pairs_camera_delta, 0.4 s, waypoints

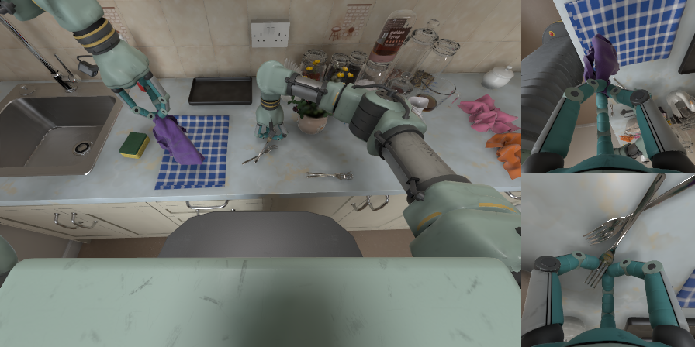R 30 -139 716, 1 50 87, -89 -39 23, 12, tips 0 -23 133, 3 6 131, -11 6 129. L -240 -152 462, 21 49 85, -33 -78 53, 2, tips 0 3 145, 11 -4 148, 0 -12 142. Base. Head 0 60. Camera 1485, 0 -50 -87

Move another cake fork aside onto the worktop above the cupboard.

R: position x=+13 y=+9 z=-15 rotation rx=-0.1 ry=+1.6 rz=+2.6 grip=-12 thumb thumb_x=+0 thumb_y=+6 thumb_z=-3 index index_x=-2 index_y=-5 index_z=-3 middle middle_x=+0 middle_y=+0 middle_z=+0 | L: position x=+0 y=+0 z=+0 grip=+43 thumb thumb_x=+0 thumb_y=-32 thumb_z=-25 index index_x=-42 index_y=+22 index_z=-43 middle middle_x=+24 middle_y=+26 middle_z=-28 | base forward=+0 left=+0 turn_left=+0.0
